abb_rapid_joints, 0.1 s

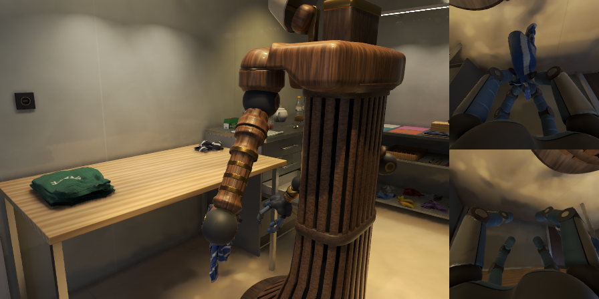R joints -46 -49 3 130 -12 -49 -20, 304 -121 580, 52 24 -82, 23 89 40, 70, tips 0 -45 179, 45 0 179, 0 45 179, -45 0 179. L joints -73 -42 27 136 3 -81 -1, 375 159 630, 37 -7 -93, -52 81 -26, 8, tips 0 14 174, 13 0 172, 0 -14 172, -9 4 171. Torso joints 262. Base. Camera -596 1129 1319, 68 -70 -22, -72 -69 0
T_ROB_R: MoveAbsJ [-46.0,-48.9,3.0,130.3,-11.9,-49.0,-19.9], vmax, fine, tool0;
T_ROB_R: g_MoveTo 69.9;
T_ROB_R: Set_thumb [0.0,-44.8,178.8];
T_ROB_R: Set_index [44.9,0.3,178.6];
T_ROB_R: Set_middle [0.0,44.7,178.8];
T_ROB_R: Set_ring [-44.9,0.4,178.6];
T_ROB_L: MoveAbsJ [-73.2,-42.1,27.3,135.8,2.8,-80.9,-0.7], vmax, fine, tool0;
T_ROB_L: g_MoveTo 8.5;
T_ROB_L: Set_thumb [0.0,14.3,173.7];
T_ROB_L: Set_index [13.3,-0.2,172.3];
T_ROB_L: Set_middle [0.2,-13.7,172.2];
T_ROB_L: Set_ring [-9.4,3.7,170.7];
Set_torso [262.0];
Set_base [0.0,0.0,0.0];

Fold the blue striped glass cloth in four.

T_ROB_R: MoveAbsJ [-46.0,-48.7,3.0,129.5,-12.1,-48.5,-19.7], vmax, fine, tool0;
T_ROB_R: g_MoveTo 70.1;
T_ROB_R: Set_thumb [0.0,-45.0,178.7];
T_ROB_R: Set_index [45.0,0.3,178.6];
T_ROB_R: Set_middle [0.0,44.8,178.8];
T_ROB_R: Set_ring [-45.0,0.4,178.5];
T_ROB_L: MoveAbsJ [-73.2,-42.1,27.1,135.1,2.6,-80.1,-0.6], vmax, fine, tool0;
T_ROB_L: g_MoveTo 0.0;
T_ROB_L: Set_thumb [0.0,-5.6,159.7];
T_ROB_L: Set_index [-16.7,-0.4,150.1];
T_ROB_L: Set_middle [0.2,16.0,149.9];
T_ROB_L: Set_ring [16.5,-0.4,150.5];
Set_torso [287.7];
Set_base [0.2,-0.1,0.0];
